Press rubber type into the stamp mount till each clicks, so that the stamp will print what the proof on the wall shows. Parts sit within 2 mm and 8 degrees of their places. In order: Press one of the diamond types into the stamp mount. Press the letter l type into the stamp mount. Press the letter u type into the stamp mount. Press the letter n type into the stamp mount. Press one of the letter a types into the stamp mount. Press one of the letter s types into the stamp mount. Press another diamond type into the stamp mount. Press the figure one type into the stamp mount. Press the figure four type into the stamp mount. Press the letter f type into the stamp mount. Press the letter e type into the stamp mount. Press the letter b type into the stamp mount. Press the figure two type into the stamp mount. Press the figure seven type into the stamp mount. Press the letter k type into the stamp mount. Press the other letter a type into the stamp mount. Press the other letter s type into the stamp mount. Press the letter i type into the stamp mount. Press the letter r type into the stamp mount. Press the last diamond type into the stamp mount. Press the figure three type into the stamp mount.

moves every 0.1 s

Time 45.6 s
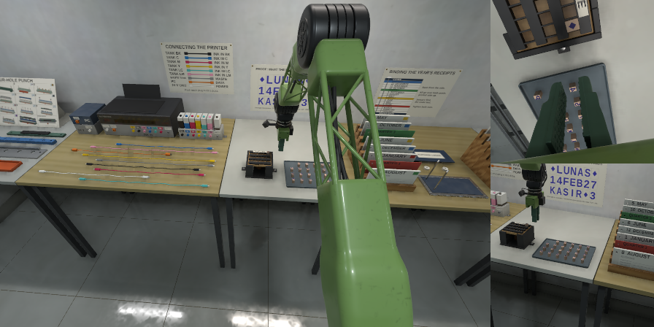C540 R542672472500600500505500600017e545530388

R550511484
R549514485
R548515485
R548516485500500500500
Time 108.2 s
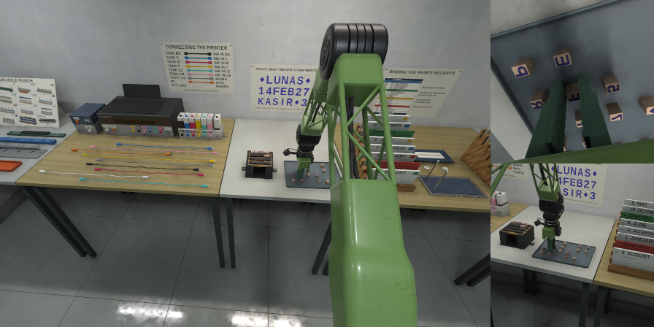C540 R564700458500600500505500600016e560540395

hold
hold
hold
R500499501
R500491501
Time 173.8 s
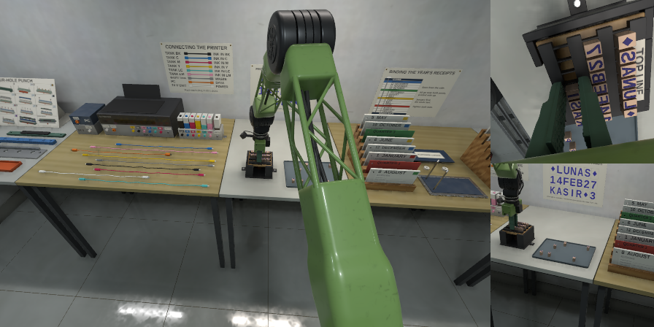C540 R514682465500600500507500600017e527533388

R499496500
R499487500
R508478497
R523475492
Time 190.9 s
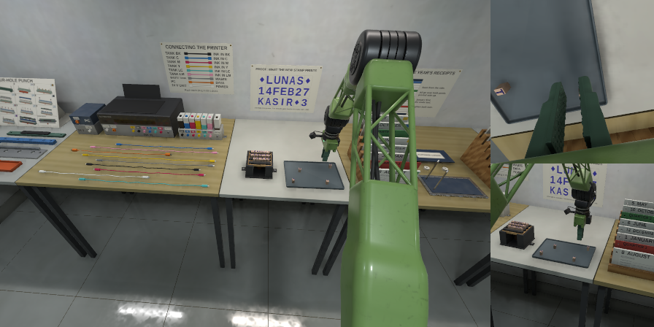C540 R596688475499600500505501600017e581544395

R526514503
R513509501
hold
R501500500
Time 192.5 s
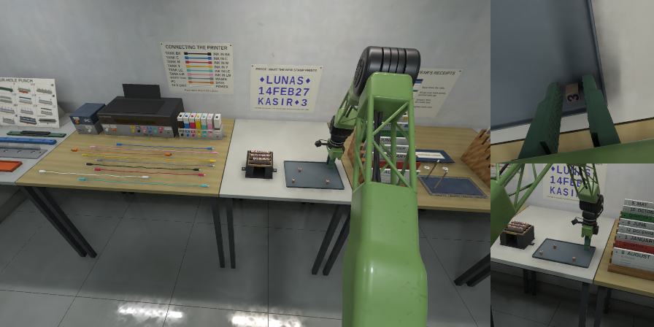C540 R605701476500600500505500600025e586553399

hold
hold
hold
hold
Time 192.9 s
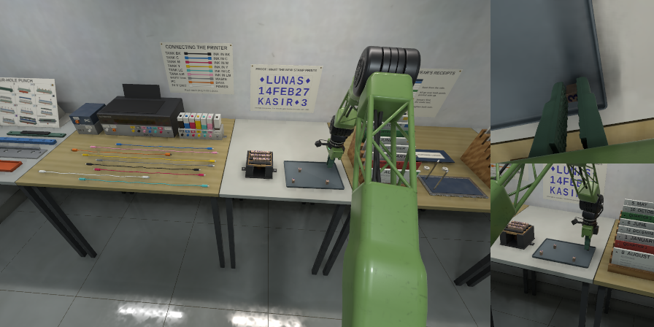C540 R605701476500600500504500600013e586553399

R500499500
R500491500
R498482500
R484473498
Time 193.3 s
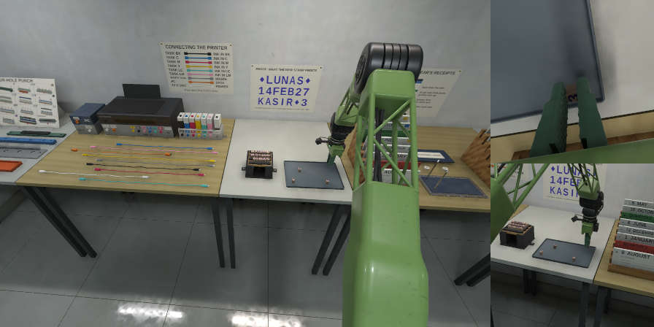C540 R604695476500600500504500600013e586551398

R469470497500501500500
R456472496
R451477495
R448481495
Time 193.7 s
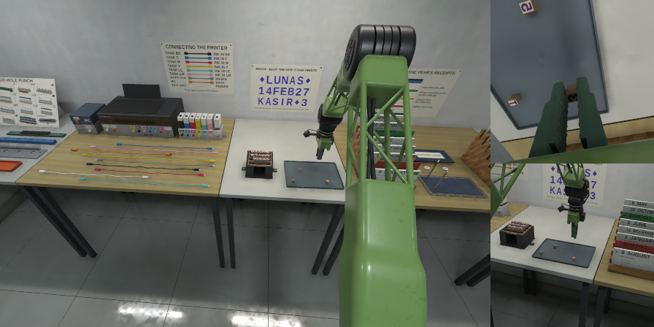C540 R586684474500600500505500600013e574541394

R448482495
R447484495
R446486495
R446487495
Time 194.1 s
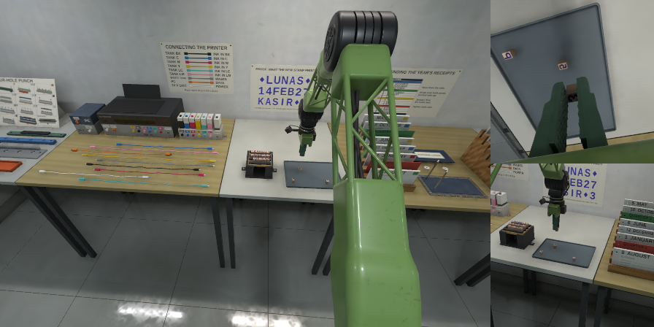C540 R563678472500600500505500600013e560534390

R447488495500501500500
R446489494
R446490495
R445491495
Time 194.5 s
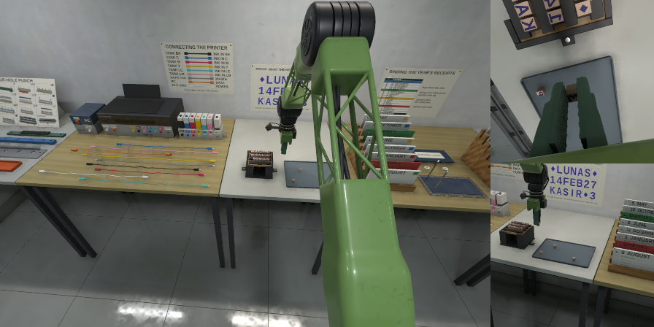C540 R543674470500600500506500600013e546529387

R445492495
R445494495
R446497495
R447502495500501501500
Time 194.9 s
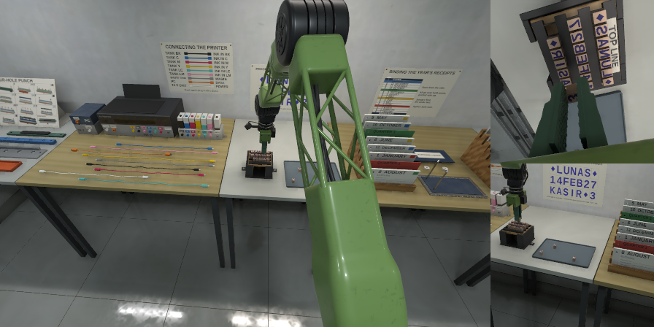C540 R517671467500600500506500600013e531528385

R451507495
R466511497
R482512498
R494508500
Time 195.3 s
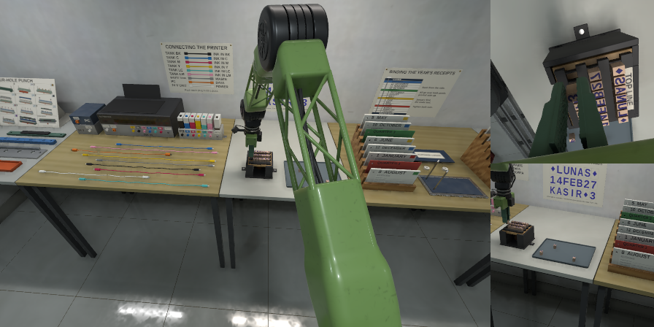C540 R504676466500600500507500600013e522530385

R498503500
hold
hold
R500505500
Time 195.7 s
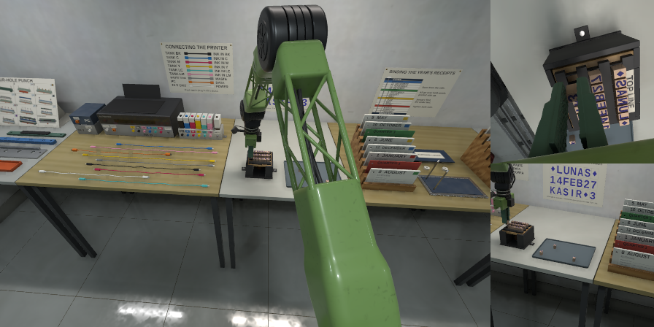C540 R504676466499600500507500600013e522531385

R499509499
R499512500
R500511500
R500511500
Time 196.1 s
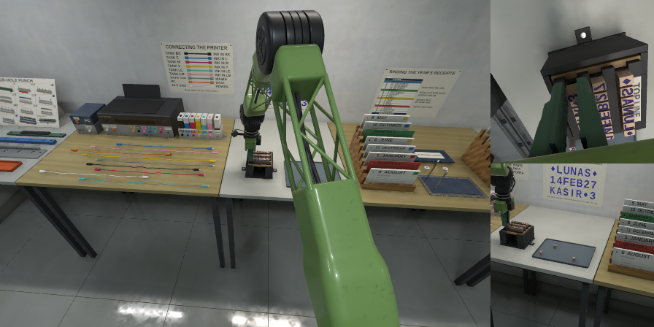C540 R504681466499600500507500600013e521533387

R500510500
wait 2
R501500500
R501499500
R501498500
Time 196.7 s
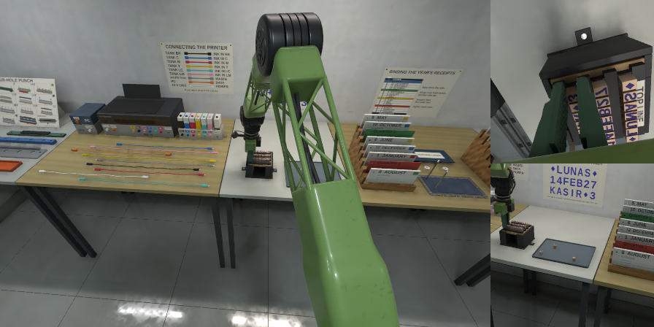C540 R504682466499600500507500600013e521534388

hold
hold
hold
R501499500500500499510
R501499500500500499504
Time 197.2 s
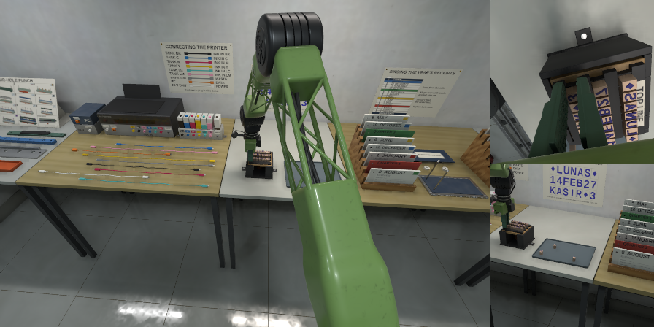C540 R504682466499600500507500600013e521534388

hold
hold
R499496500
R499489500
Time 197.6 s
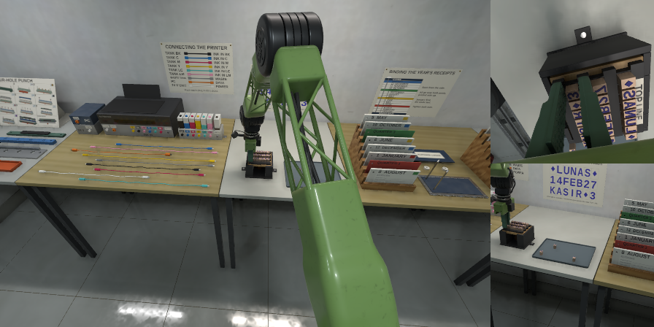C540 R504681465500600500507500600017e521534388

R500483500
R500482500
R500487500
R500494500
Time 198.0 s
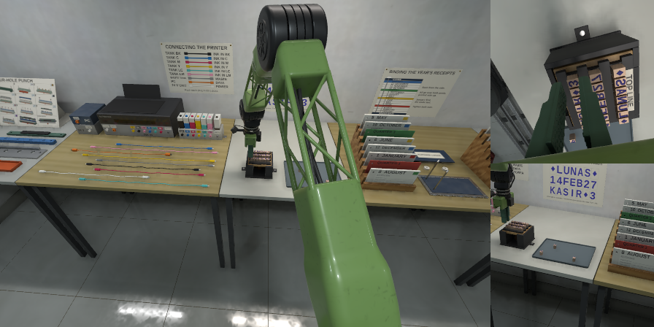C540 R504675466500600500507500600017e521530385

hold
hold
R502491500500500500540
R507482501500500500540
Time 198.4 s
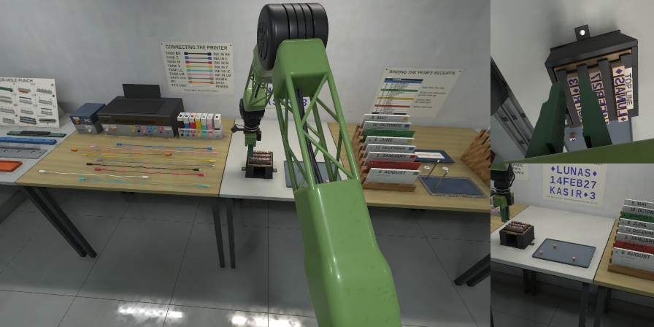C540 R504673465500600500507500600017e522529384

R519471503500500500540
R531466505500500500540
R539466506500500500540
R539470506500500500540
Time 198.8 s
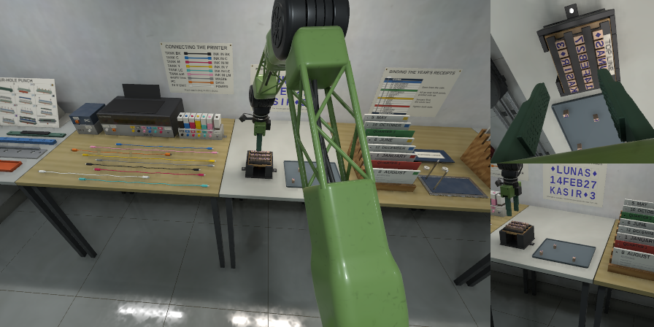C540 R515659468500600500507500600065e530522380

R532480506500500500539
R522487504
R510494501
R503499500
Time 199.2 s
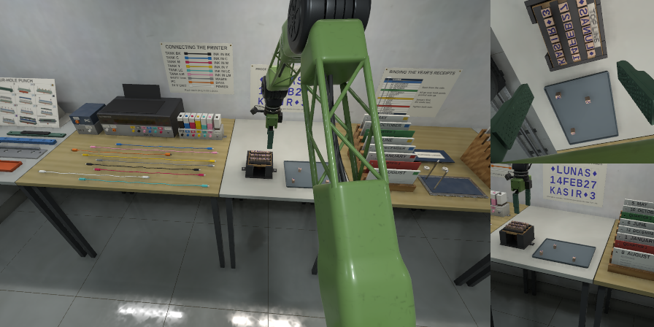C540 R525653469499600500507500600104e536520378

hold
hold
hold
hold
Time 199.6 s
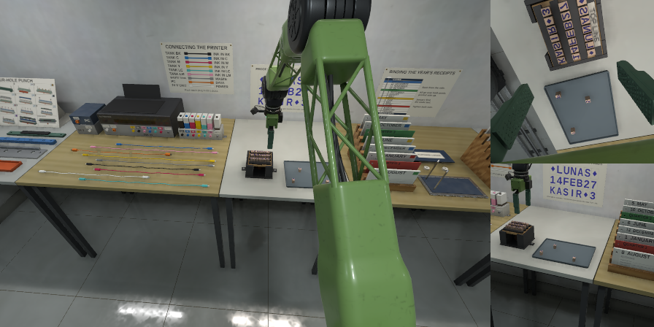C540 R526653469500600500507500600104e536520378

hold
hold
hold
hold
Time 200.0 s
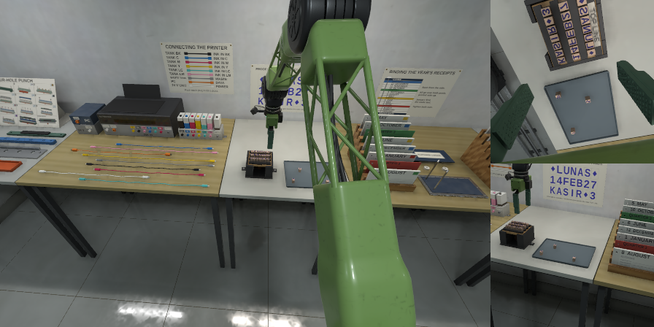C540 R526653469500600500507500600104e536520378

done
